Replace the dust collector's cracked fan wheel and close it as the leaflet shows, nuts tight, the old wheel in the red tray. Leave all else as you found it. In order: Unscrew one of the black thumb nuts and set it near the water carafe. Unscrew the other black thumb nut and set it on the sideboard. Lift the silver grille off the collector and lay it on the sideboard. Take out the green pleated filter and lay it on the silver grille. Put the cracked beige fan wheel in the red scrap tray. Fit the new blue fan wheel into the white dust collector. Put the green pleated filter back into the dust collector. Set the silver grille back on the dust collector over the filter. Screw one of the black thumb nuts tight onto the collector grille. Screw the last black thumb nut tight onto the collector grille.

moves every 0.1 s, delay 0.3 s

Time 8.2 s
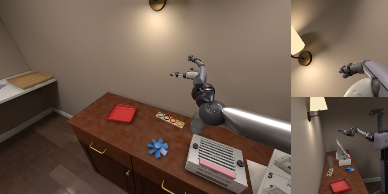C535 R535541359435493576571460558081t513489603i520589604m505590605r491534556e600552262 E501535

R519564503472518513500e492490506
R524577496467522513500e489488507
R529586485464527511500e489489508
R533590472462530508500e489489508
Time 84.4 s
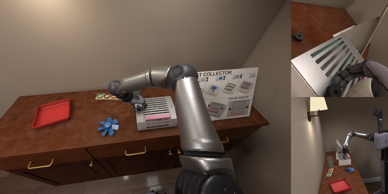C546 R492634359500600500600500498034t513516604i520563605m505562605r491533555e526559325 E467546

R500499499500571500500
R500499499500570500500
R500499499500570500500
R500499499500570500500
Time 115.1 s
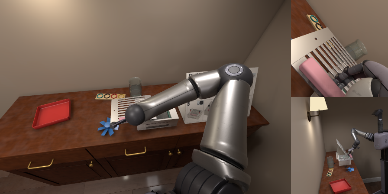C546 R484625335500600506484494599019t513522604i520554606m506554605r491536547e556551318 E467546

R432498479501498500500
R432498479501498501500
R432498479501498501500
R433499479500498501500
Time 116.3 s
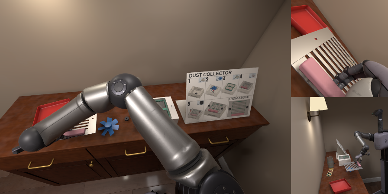C546 R411627314499600506479494598019t513522604i520554606m506554605r491536547e484560305 E467546

R500518501
hold
hold
hold
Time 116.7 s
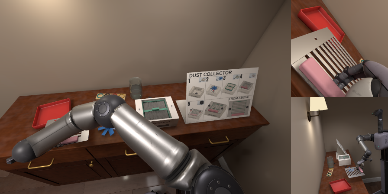C546 R404640312499600506478494597019t513522604i520554606m506554605r491536547e479569301 E467546

hold
hold
R502497499
hold
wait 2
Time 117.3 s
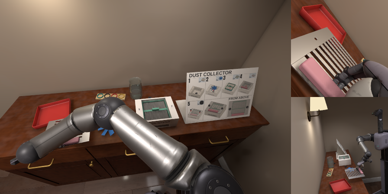C546 R404641312499600506478494597019t513522604i520554606m506554605r491536547e479569301 E467546

R501509500500501501500
R501520499500502501500
R501530499500502501500
R500532499
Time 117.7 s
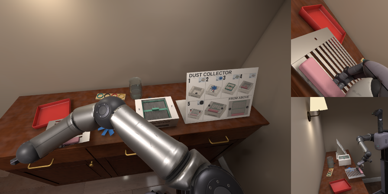C546 R405641312499600506478494597019t513522604i520554606m506554605r491536547e479568302 E467546

R500527499
R501521499
R501511499
hold
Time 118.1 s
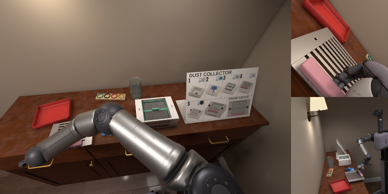C546 R405651312498600506480494598019t513522604i520554606m506554605r491536547e478574301 E467546

hold
Rt504525491m498487494r500501500
hold
R500501499t503519494i499489496m499490495
Rt501507499i500496499m500496499r500499500
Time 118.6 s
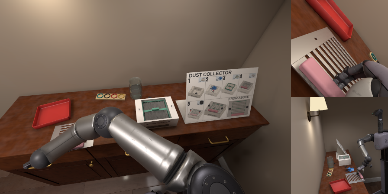C546 R405655312498600506480494598019t513522604i520554606m506554605r491536547e477578300 E467546

R500500499500501500500t500499500i500501500m501501500r500499500
Rt500498500i499502500m501502500
R500499499t500497500i499503500m501503500
R500497499t500497500i500504500m500504500
R501493499i500503500m500503500
R501483500t500499500i500503500r500499504
R501472500t500501500i500501500m499500500r500498505
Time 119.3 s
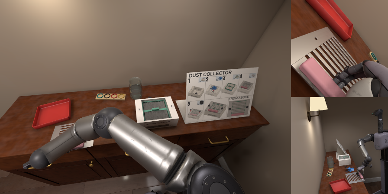C546 R405655312498600506481494598026t512519604i520557606m506558606r491536547e476578299 E467546

R502457500501500501500r500498505
R505447501502500503500r500499505
R517447505506501510500
R529454510510501518500e537459526
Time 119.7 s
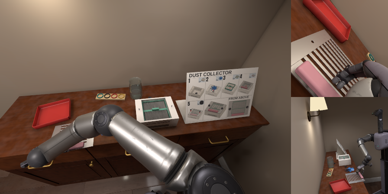C546 R405651312498600506481494598030t512518604i520560606m506560606r492534550e477575300 E467546

R540469514513500524500
R546482516514500527500
R552492518515500526500
R555496519514500523500
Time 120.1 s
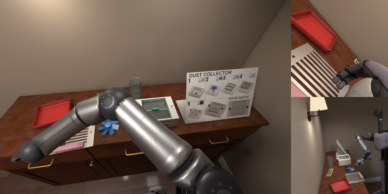C546 R409633314488599512482486597029t512519604i520560606m505560606r492533555e485561306 E467546

R558498521512501516500e539497520
R559499523509501509500
R560499524505503500500
R559499525503503494500
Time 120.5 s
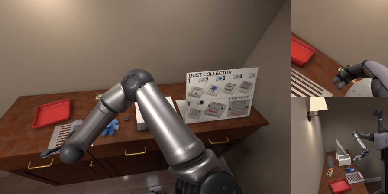C546 R428628322456585530491462592029t512519604i520560606m505559606r492533555e502554317 E467546

R558499525502504491500
R558499525502504490500
R558499525502504490500
R558499525502504490500e548488498
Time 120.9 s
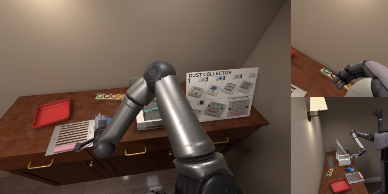C546 R446628330455581536494457590029t512519604i520560606m505559606r492533555e514551320 E467546

R558499525502503490500e549490495
R558500525501504490500e549490492
R558500525499503489500e550488487
R558501525495503489500
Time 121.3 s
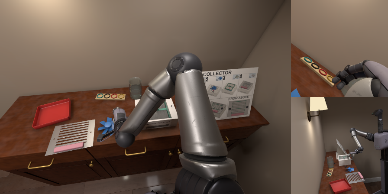C546 R467628340466585540493455589029t512519604i520560606m505559606r492533555e530546321 E467546

R557501527489502488500
R557503527482502487500
R554504527477501487500
R550504525474501488500
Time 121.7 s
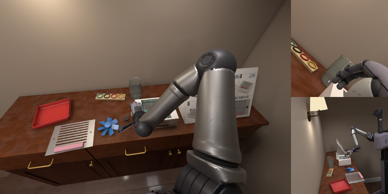C546 R490628350480590539490459590029t512519604i520560606m505559606r492533555e552541314 E467546

R541502521477501490500
R531500517482501493500
R517499510489500496500
hold
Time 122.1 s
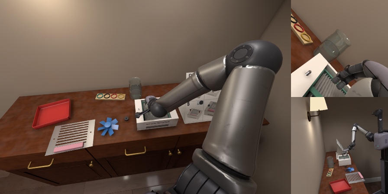C546 R507631358493598517486482597028t512519604i520560606m505559606r492533555e555533307 E467546

hold
hold
hold
hold
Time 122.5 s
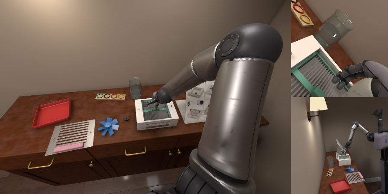C546 R516631362499600500486500599028t512519604i520560606m505559606r492533555e546526304 E467546

hold
R499500499
R498500499
hold
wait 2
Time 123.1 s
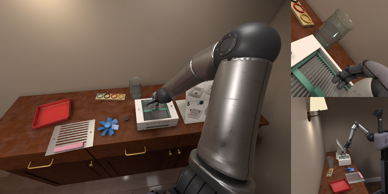C546 R516631362500600500486500599028t512519604i520560606m505559606r492533555e546526304 E467546

R499508500500501500500
R499517501
R499523501
R500521501
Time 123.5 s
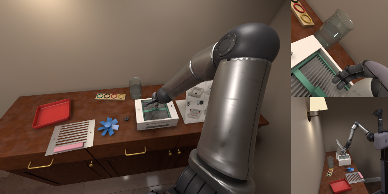C546 R516631362500600500486500599028t512519604i520560606m505559606r492533555e546526304 E467546

R500514499
R499506499
hold
hold
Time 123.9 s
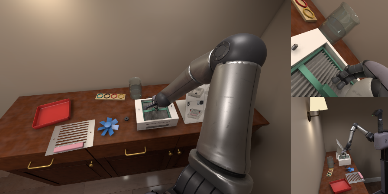C546 R516639362500600500487500599028t512519604i520560606m505559606r492533555e548533309 E467546

Ri500499499
Rt500504500i500494500m500495500
Rt500505500i500494500
Ri500495500m500495500
Rt500504500i500494500m500494500
